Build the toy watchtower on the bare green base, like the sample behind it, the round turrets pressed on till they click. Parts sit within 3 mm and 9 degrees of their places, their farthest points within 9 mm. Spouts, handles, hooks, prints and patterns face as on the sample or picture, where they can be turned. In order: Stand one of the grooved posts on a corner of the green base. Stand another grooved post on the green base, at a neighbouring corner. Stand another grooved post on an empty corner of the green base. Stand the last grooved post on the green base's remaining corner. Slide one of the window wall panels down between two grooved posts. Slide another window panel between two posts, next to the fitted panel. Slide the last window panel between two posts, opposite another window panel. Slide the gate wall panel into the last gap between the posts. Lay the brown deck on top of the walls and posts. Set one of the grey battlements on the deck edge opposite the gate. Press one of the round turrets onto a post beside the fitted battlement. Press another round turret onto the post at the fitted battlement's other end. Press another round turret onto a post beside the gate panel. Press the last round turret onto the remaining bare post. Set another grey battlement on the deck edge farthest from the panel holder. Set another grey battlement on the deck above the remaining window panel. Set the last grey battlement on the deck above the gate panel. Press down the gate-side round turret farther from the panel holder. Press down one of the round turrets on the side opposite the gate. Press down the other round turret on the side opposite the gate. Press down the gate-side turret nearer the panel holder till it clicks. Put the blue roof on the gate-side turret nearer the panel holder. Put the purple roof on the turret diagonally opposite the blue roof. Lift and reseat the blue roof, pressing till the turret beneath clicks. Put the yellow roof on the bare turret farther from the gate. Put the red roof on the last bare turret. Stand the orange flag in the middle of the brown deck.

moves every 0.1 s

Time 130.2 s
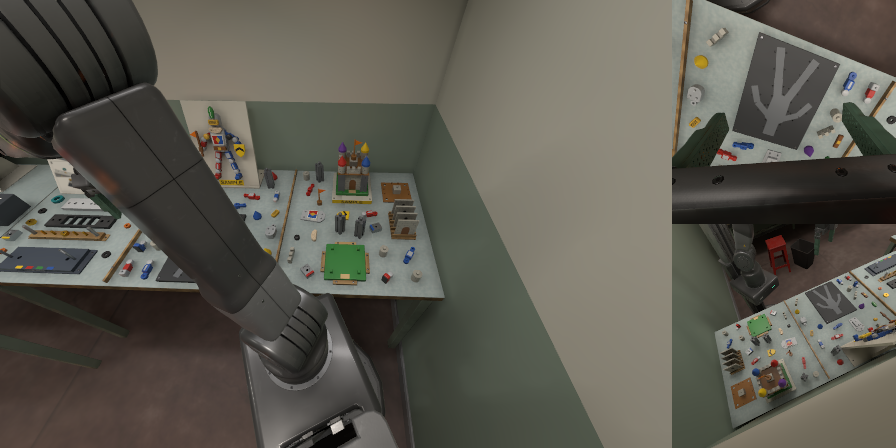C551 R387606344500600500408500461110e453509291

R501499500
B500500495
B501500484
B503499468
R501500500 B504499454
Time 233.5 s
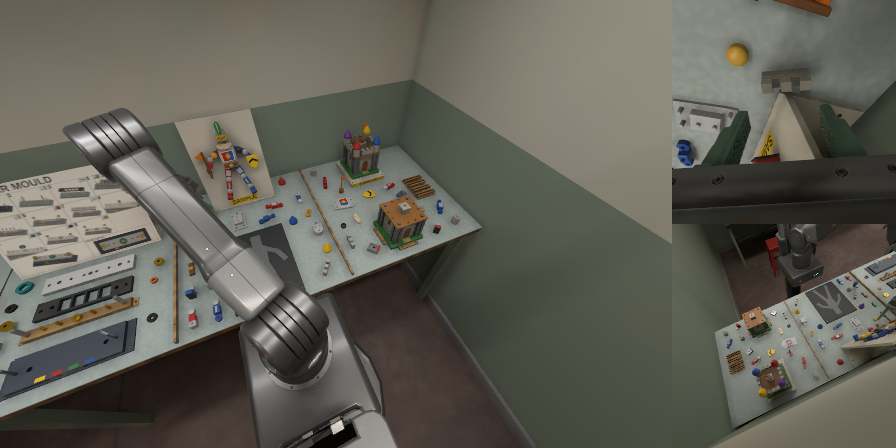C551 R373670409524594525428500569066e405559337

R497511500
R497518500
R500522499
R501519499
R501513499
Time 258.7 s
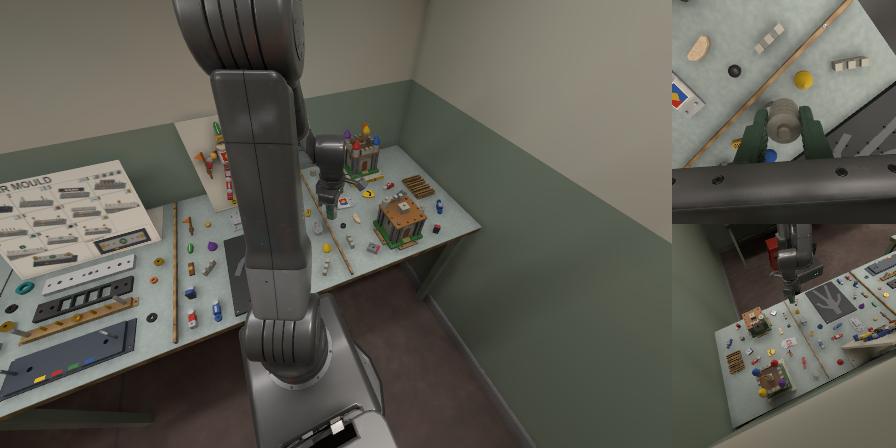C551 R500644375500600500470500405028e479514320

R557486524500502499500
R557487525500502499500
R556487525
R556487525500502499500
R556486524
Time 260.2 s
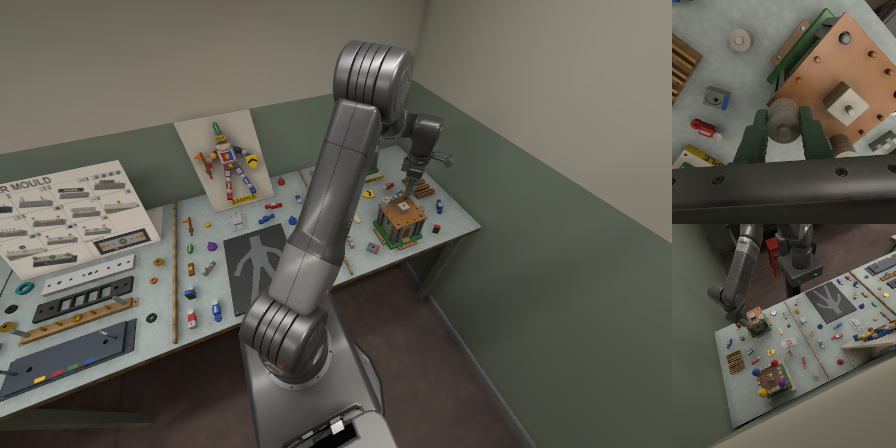C551 R565648404500600500463500407028e514537345

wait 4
R498499499
hold
hold
R499499498
hold
R499500499
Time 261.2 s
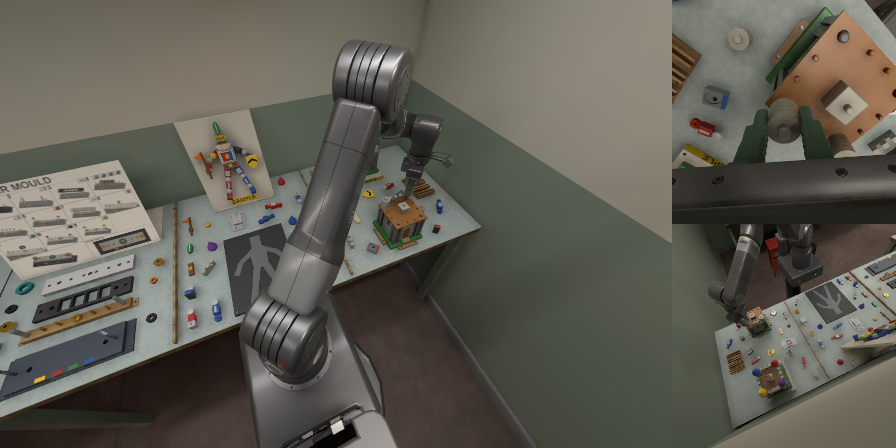C551 R564648404500600500463500407028e513537345

R499505499
R499511500
R499512500
R499509499
R500506498
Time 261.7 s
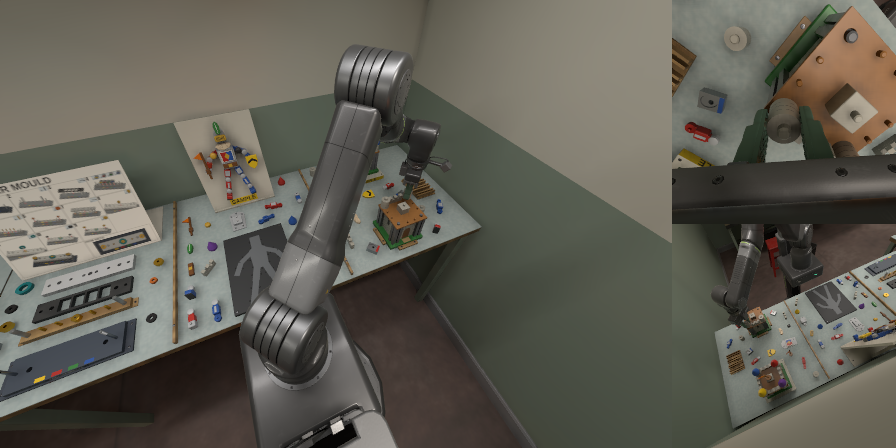C551 R564653404500600500463500407028e514539347

R501505498
R500508498
R500507499
R499510499
R499513498
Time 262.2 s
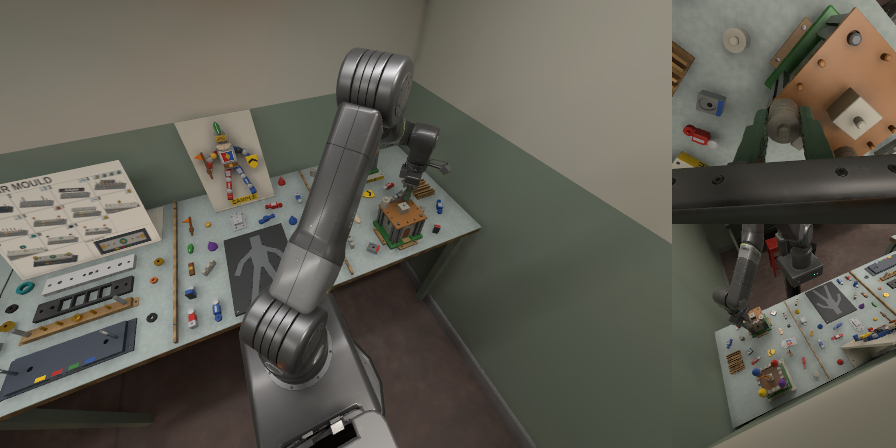C551 R565654404501600500463501407028e515540349

R499513498
R499513498
hold
hold
R499507498
R499502498500500500516
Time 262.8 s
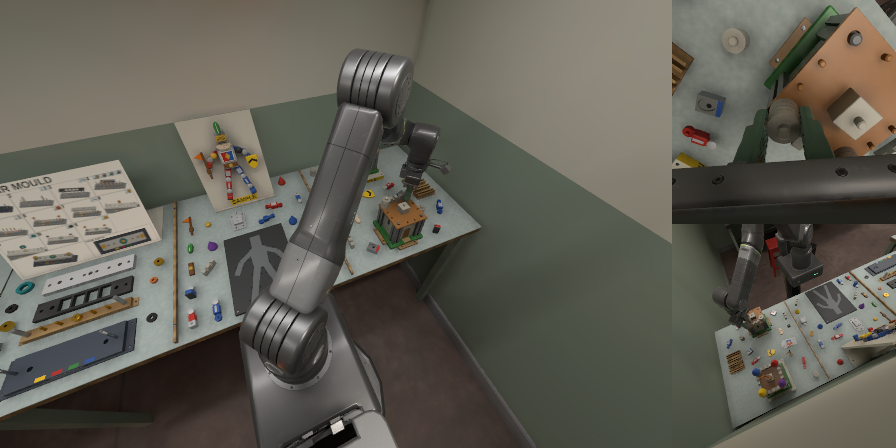C551 R565654404500600500463500407028e515540349

R499501498
hold
hold
R499496499
R499490499
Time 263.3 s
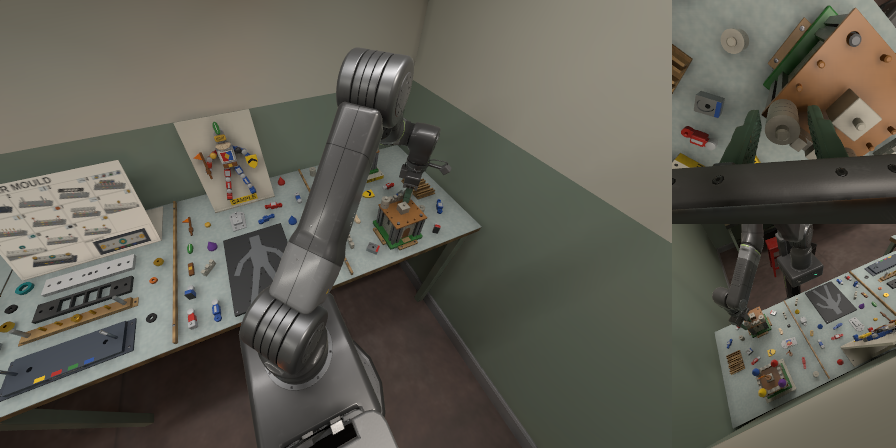C551 R564654403500600500463500407044e515540348

R499482499
R499472499
R496466500
R482468505501503501500
R467477509501505502506
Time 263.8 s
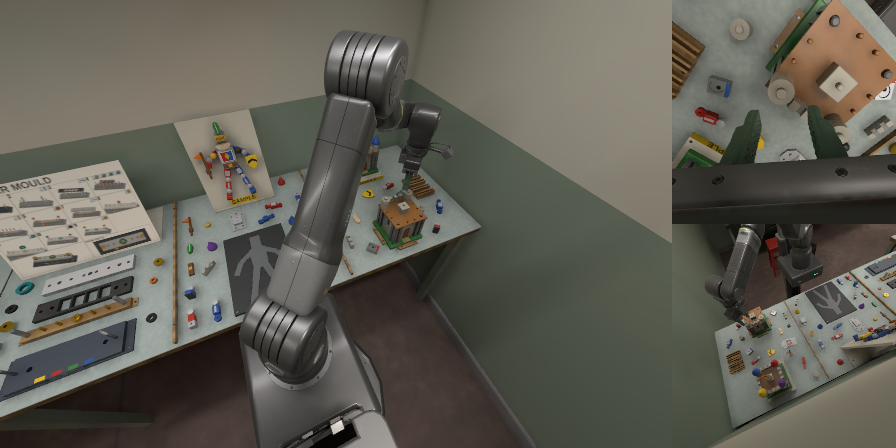C551 R559639405499600501460500408044e510534343

R454494513501506502500
R448508516501508502500
R446514518501508502500
R446514518501508502500
R446514521501508503500
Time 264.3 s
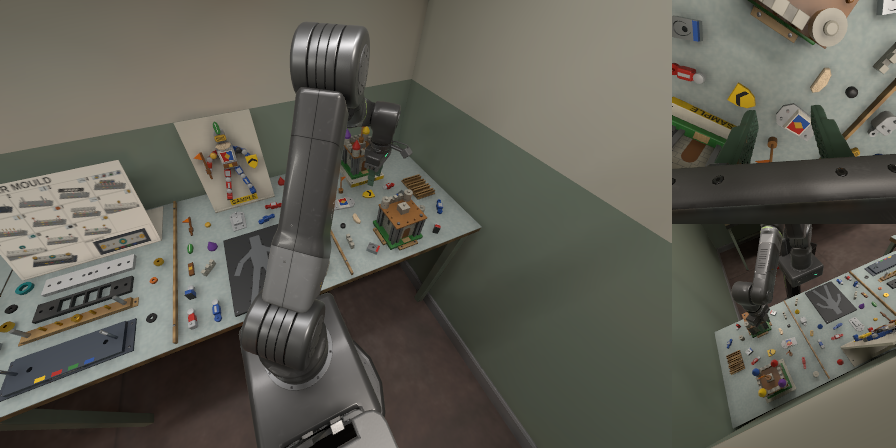C551 R531644415496600502447500415050e498532346

R448515524502509503500
R450515527502509502500
R452514529502508502500
R454514532502508502500
R456514535502509503500
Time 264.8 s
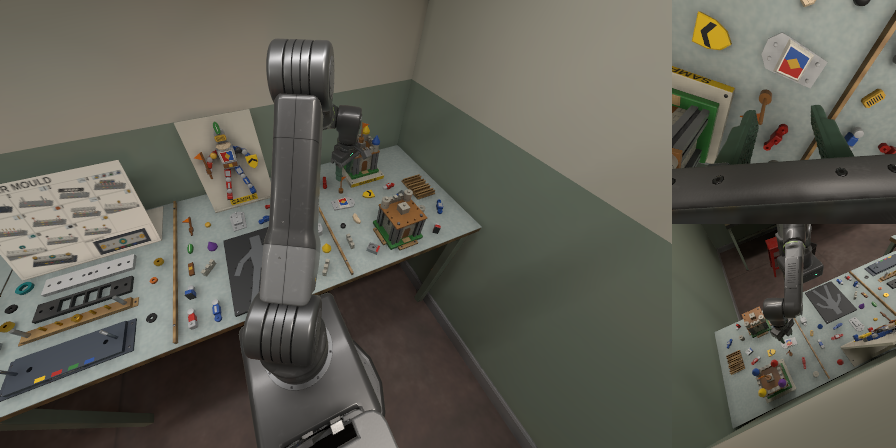C551 R504653432493600506434500425050e486538355

R458514538502509503500
R461514540502508502500
R464514543503508502500
R466513545503508502500
R468513545502508502500
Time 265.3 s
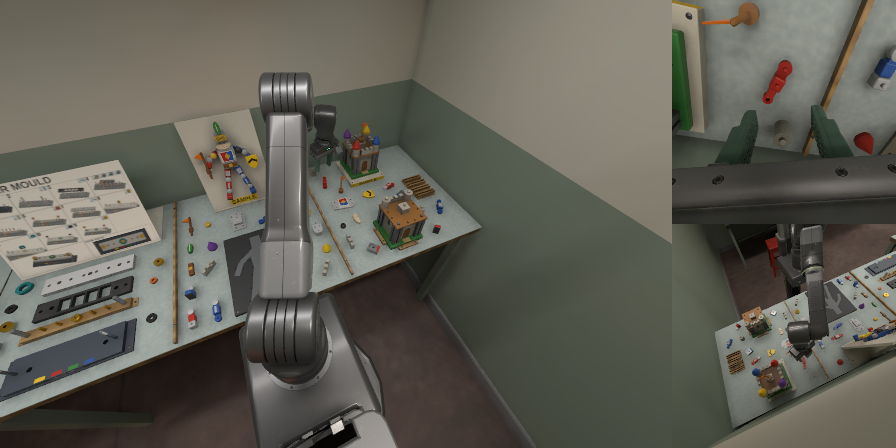C551 R484661455491599510423500436050e476554368

R469513544502508501500
R473513538503507501500
R479512530503505501500
R487512519502503501500
R494512509
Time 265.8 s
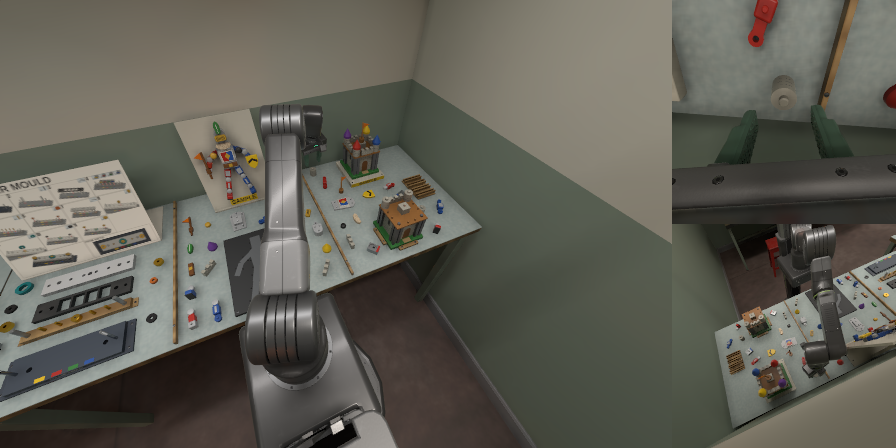C551 R473669472490599514417500444050e469574378

R498507503
hold
hold
hold
R499506498
R499514498
